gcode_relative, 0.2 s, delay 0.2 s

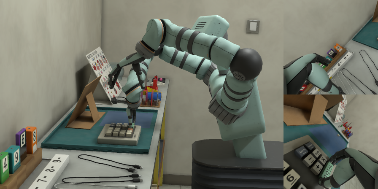R 474 -120 52, 0 -1 -100, 1 -100 1, 45, tips 13 9 105, 18 67 106, 4 67 105. L 439 350 316, 0 0 -100, -100 0 0, 81, tips 13 10 103, 18 -89 104, 3 -90 105. Base. Camera 269 1816 616, 8 -97 -22, -100 -9 3

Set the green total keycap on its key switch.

T1 G91 G1 X0.2 Y-0.2 Z6.7 A-1.5 B0.2 C0.0 S54.0
T1 M100 (thumb) -0.1 -3.0 0.0
T1 M100 (index) 0.0 4.0 -0.1
T1 M100 (middle) 0.0 4.0 0.0
